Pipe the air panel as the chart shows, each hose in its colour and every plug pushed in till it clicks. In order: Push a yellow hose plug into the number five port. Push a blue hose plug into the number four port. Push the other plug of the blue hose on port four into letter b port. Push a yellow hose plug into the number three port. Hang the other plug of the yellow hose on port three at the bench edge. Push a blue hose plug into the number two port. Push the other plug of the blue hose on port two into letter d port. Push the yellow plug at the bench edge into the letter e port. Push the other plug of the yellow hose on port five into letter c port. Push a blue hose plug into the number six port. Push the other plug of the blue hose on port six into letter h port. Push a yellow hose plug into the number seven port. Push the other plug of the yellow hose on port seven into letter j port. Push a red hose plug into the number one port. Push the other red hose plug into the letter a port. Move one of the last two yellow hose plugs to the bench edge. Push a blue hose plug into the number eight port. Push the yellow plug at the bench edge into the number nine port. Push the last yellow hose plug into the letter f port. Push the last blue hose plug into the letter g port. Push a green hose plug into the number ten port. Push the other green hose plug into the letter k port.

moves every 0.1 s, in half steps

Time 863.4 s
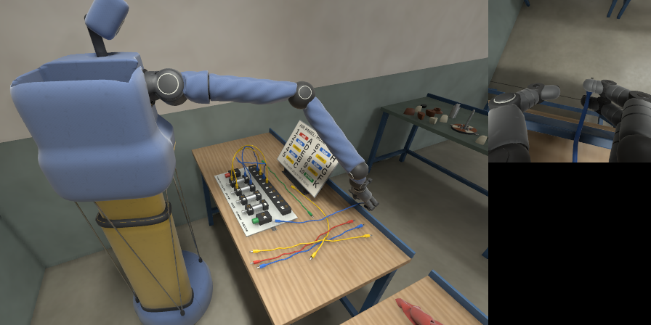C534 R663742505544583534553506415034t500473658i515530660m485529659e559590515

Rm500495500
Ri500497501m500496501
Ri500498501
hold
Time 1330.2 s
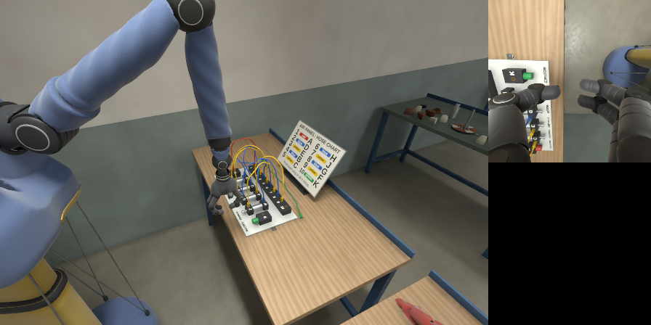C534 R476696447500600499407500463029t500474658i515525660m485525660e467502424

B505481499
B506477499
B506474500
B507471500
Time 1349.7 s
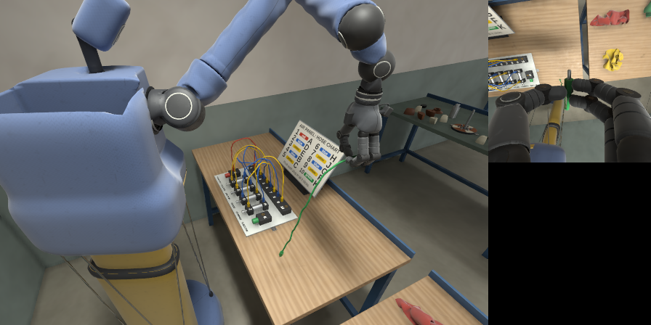C534 R578600401500600500523500403005t500484658i515512659m485510660e537486501

R499514497
R503534499
R513558501500498500500
R522574505500496500500
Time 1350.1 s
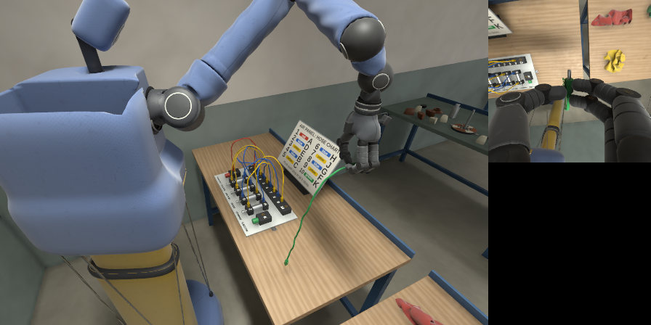C534 R579607401500600500523500403005t500484658i515512659m485510660e540488500

R539590511500494500500e547550491
R553596519501494498500e551554493
R566596525501494498500e547552491
R570592529501492498500e543548490
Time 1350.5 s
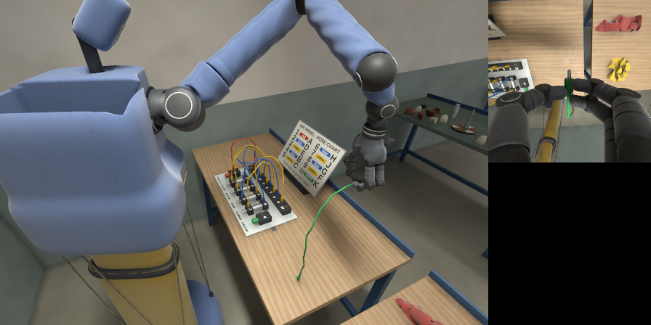C534 R590627405499600500527500404005t500484658i515512659m485510660e549498499

R573588532501490498500
R578582532499490497500
R581580533499492497500
R585578535499492497500
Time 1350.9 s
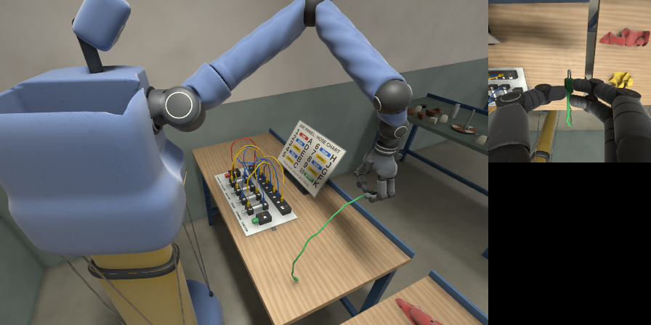C534 R609648413499600500534501406005t500484658i515512659m485510660e556507496

R587578535501492498500
R585578535501492498500e542558476
R585578535500494496500
R585578535500496496500
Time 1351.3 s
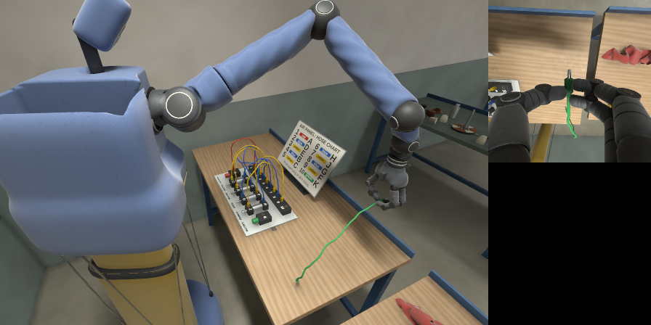C534 R625663420498600500538501408005t500484658i515512659m485510660e564517492

R583580534
R583582534
R581584533
R580584532
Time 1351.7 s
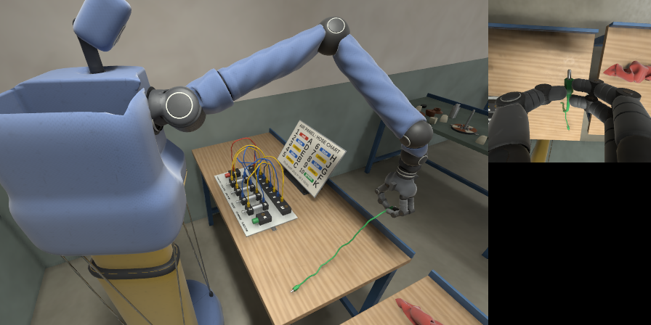C534 R645683429499600500539501408005t500484658i515512659m485510660e571528485

R576586531
R574590530
R572592529
R572594529
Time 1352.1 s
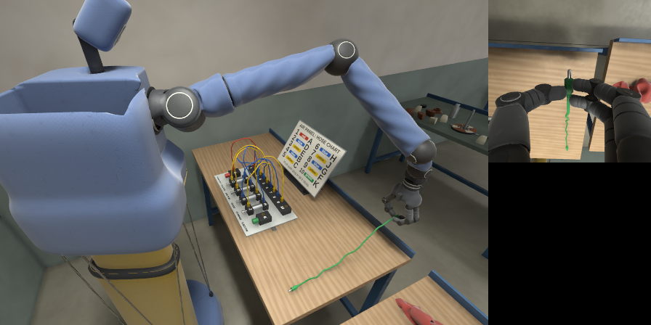C534 R658700435499600500539501408005t500484658i515512659m485510660e579543475

R570594529
R569596528
R569594528
R569592528
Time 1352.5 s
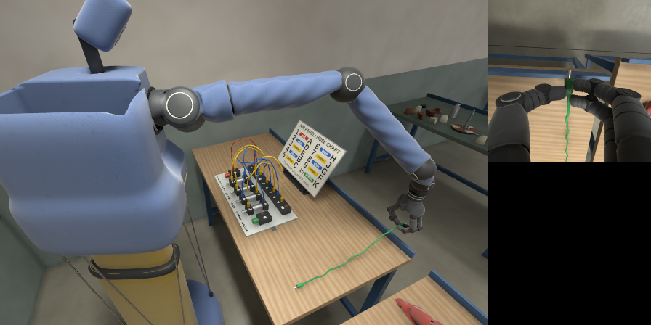C534 R675723442498600500539501408005t500484658i515512659m485510660e584563463

R561578525500498496500
R553562519
R539540516
R526522511501500498500
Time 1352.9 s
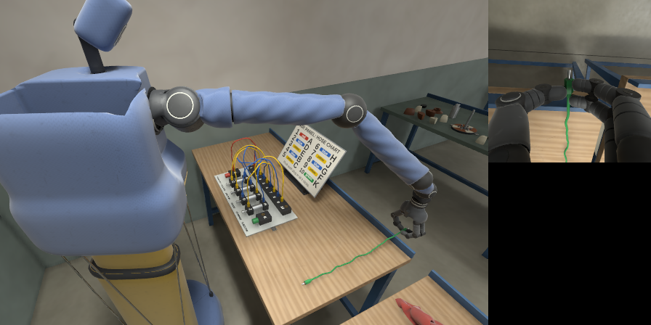C534 R686736446499600500540500408005t500484658i515512659m485510660e586582452

R511506505
R501498498
hold
hold
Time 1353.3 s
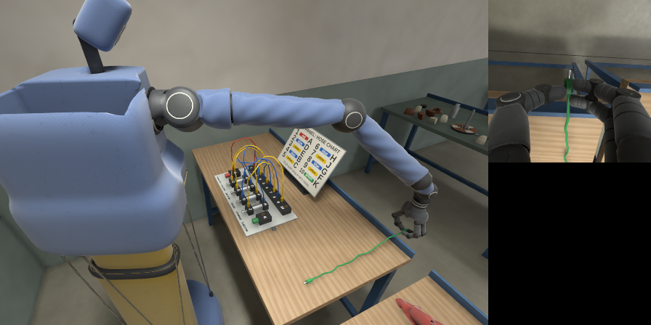C534 R687737447499600500539500408005t500484658i515512659m485510660e586586450

Rt500509496i500493497
Rt500504498i500498499m500498498
Rt500495500i500507500m500508500
Rt500489501i500512500m500515500
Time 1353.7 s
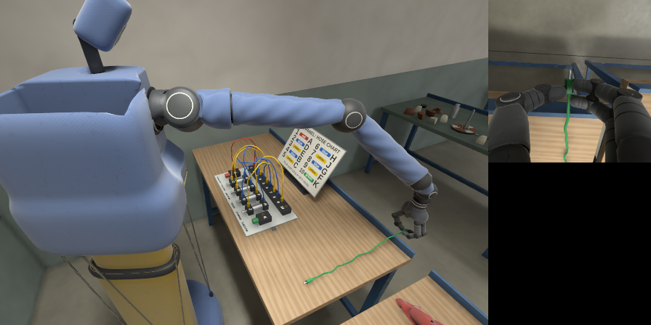C534 R687737447499600500540500408007t500484658i515514659m485511659e586586450

Rt500488503i500513501m500515501
Rt500493501i500508501
Rm500504500
Rt500500499m500501500
hold
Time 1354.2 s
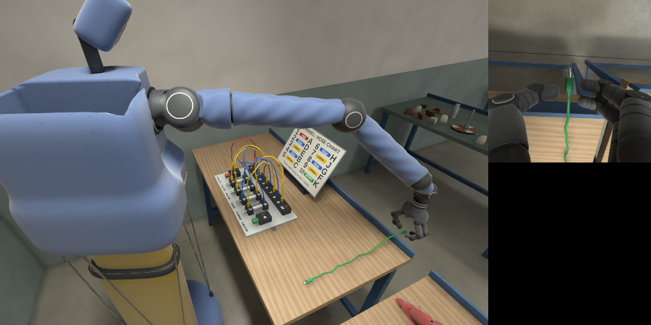C534 R687737447500600500540500408031t500473659i515526660m485526660e586586450

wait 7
R495490496
R496480494
R495470491
R495458481
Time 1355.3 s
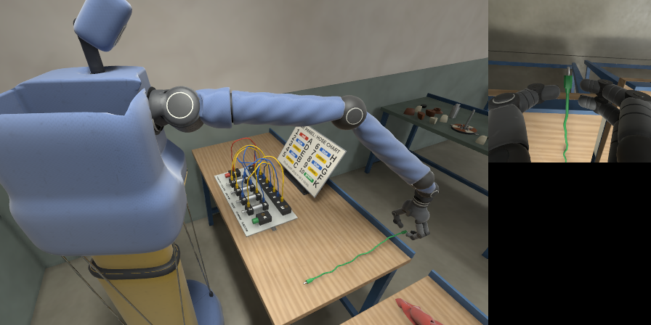C534 R687735446500600500540500408031t500473659i515526660m485526660e586584451

R491454468
R488462456
R482474454
R482486458
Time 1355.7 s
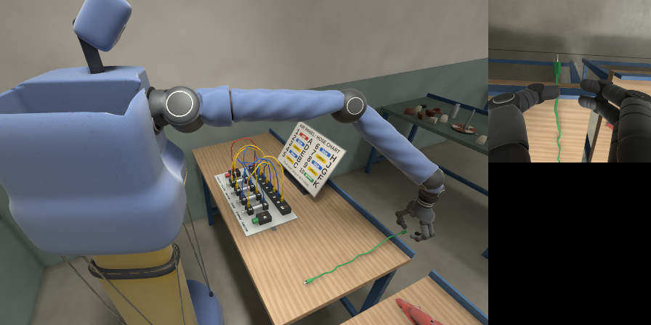C534 R685727438500600500540500408031t500473659i515526660m485526660e586579454

R486490471
R490494483
R494496493
hold
hold
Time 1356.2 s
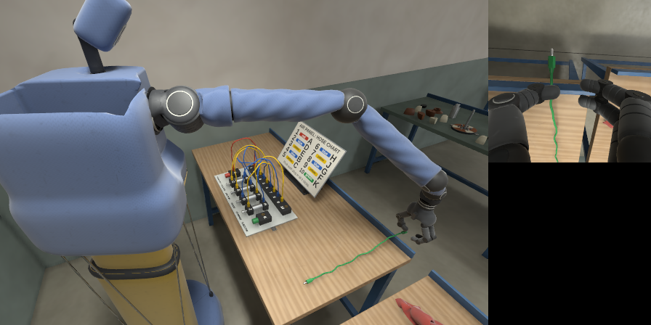C534 R684727435500600500540500408031t500473659i515526660m485526660e586578453

hold
hold
R497494501
R498494504
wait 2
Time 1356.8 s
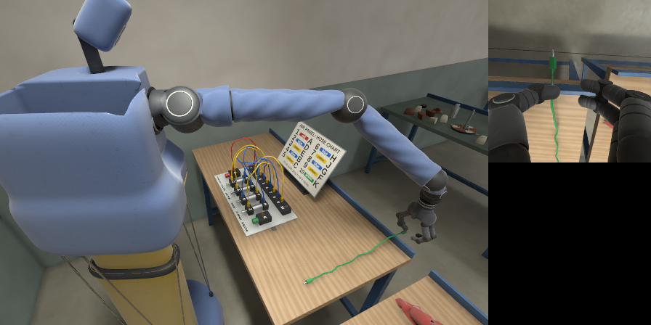C534 R684727436500600500540500408031t500473659i515526660m485526660e586578454

hold
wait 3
R502496512500500496500
R507498525499500487500
R507498535499500471500
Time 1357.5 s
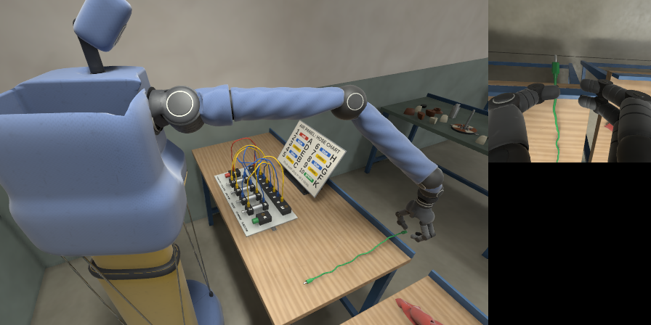C534 R686727439506600500539498408031t500473659i515526660m485526660e586576456

R505498535497498455500
R502498533496498446500e493450543
R501502530496498442500
R501510530494498439500
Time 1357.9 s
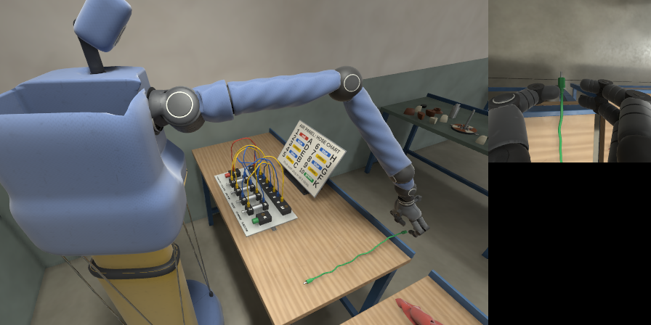C534 R688728446541591499536482409031t500473659i515526660m485526660e584563466

R503518529493498439500
R499526523494498450500
R494530510497498471500
R493522501499500487500
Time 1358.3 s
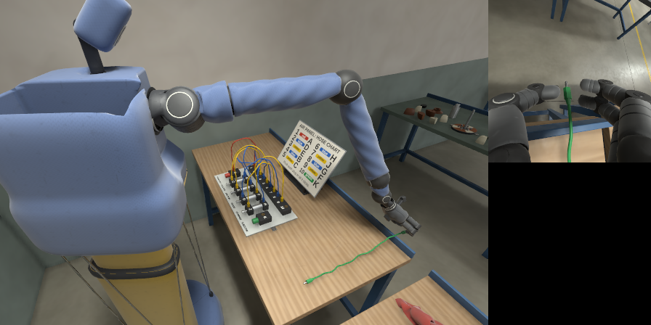C534 R689733450564576497531470410031t500473659i515526660m485526660e584566466

R494510498
hold
hold
hold
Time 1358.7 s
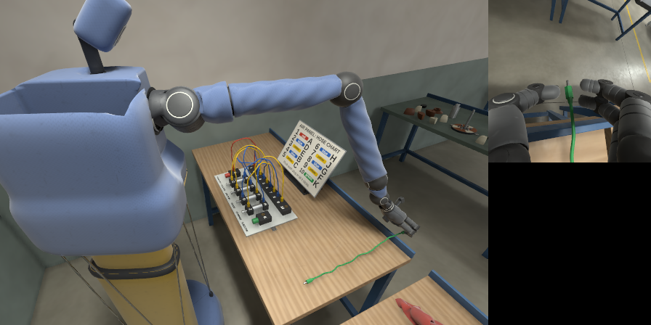C534 R689734450566575496530469410031t500473659i515526660m485526660e584567465

hold
hold
R501496498
R501496498
hold
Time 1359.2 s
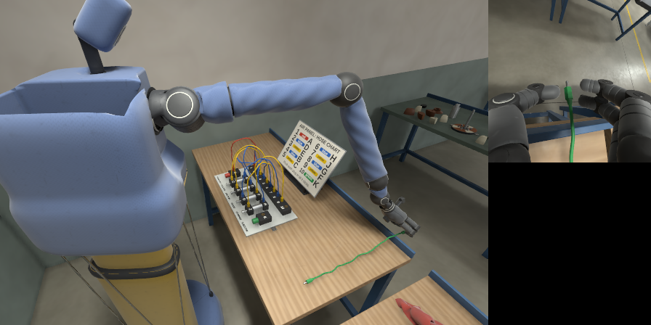C534 R689734450566575496530469410031t500473659i515526660m485526660e585568464

hold
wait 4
R496508494
R495520491500498500500
R494526489499498502500
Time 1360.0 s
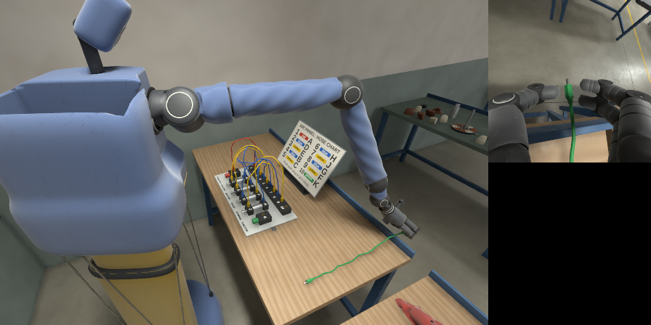C534 R689737449566575497531469410031t500473659i515526660m485526660e585570463

R494524489
R495518491
R494512493
hold
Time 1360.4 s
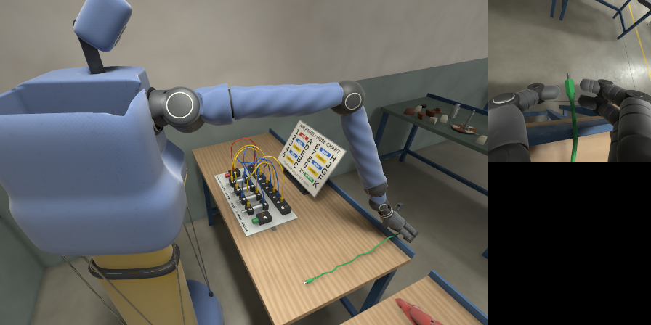C534 R688742447565576496531469410031t500473659i515526660m485526660e585573460

hold
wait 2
Rt500505500i500496500m500496500
Ri500495500m500495500
Rt500505500i500495500m500495500
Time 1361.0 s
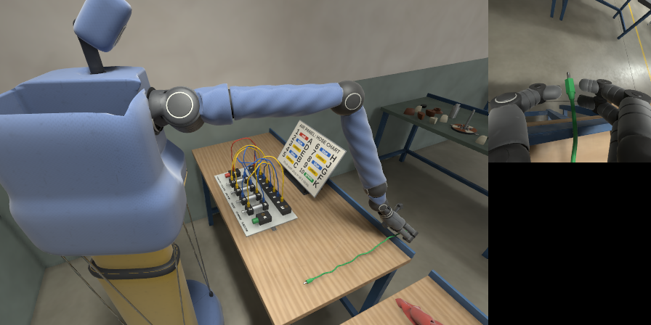C534 R688742447565576496531469410024t500476659i515523660m485523660e585574460

Rt500503500i500495500m500495500
Rt500502500i500495500m500495500
Rt500503500i500495500m500495500
Rt500503500i500495500m500495500
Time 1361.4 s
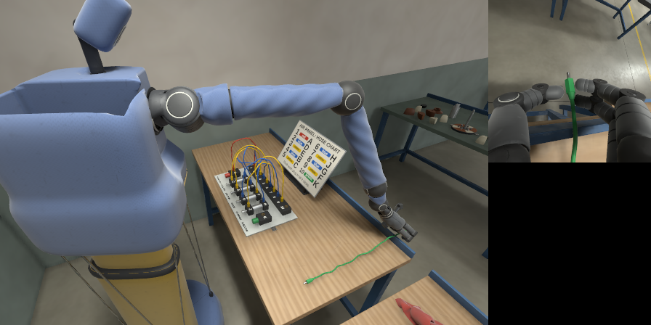C534 R688742447565576496531469410016t500479659i515518660m485518660e585574460

Rt500504500i500495500m500495500
Rt500504500
Rt500504500
Rt500503497i500497498m500497498
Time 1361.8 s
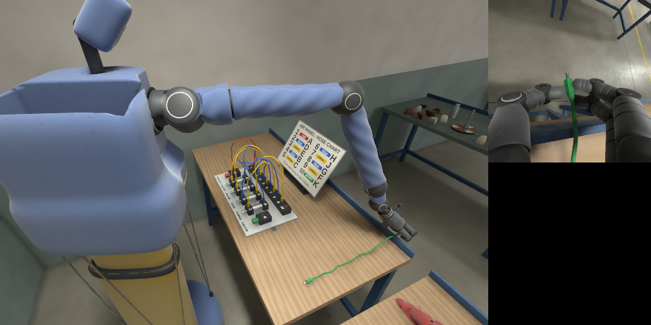C534 R688742447565576496531469410007t500484659i515514661m485513660e585574460

Rt500509493i500490494m500492495
Rt500514490i500486492m500488493
Rt500512493i500488494m500492496
Ri500487494m500496499
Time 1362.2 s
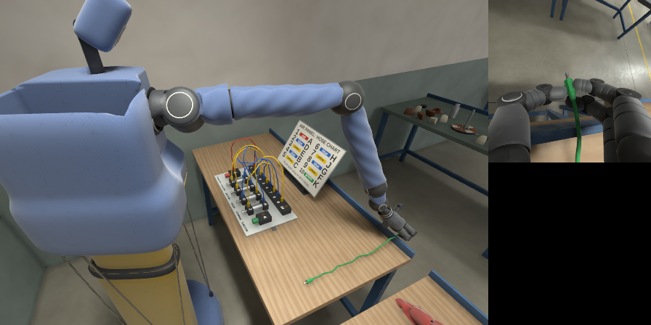C534 R688742447565576496531469410001t500485658i515514660m485504655e585574460

Rt500510494i500488495m500499501
Rt500507497i500491497m500502502
Rt500504498i500493498m500504503
Rt500503499
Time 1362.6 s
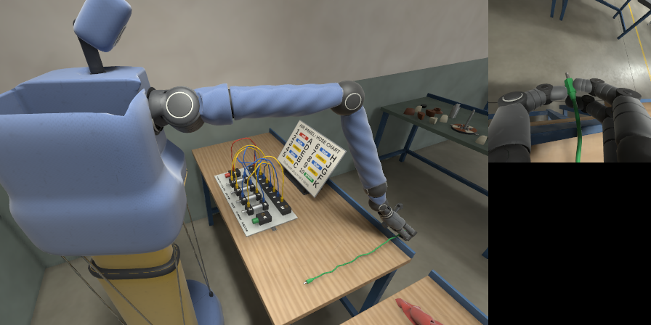C534 R688742447565576496531469410001t500486659i515514661m485505657e585574460

Rt500502499i500494498m500503502
hold
Rm500502501
Rt500502499
Ri500495499
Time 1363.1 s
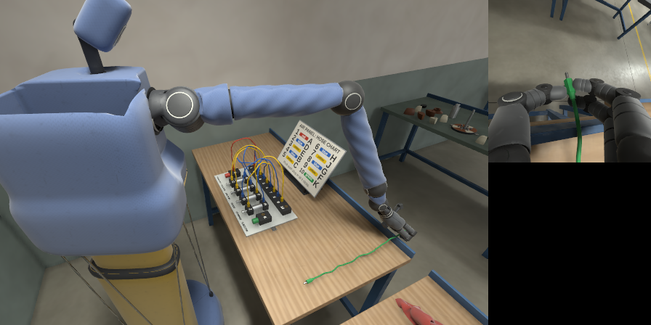C534 R688742447565576496531469410003t500485659i515513661m485508659e585574460

hold
Rt500502499
Ri500496498
hold
Rt500502499
Rm500501501
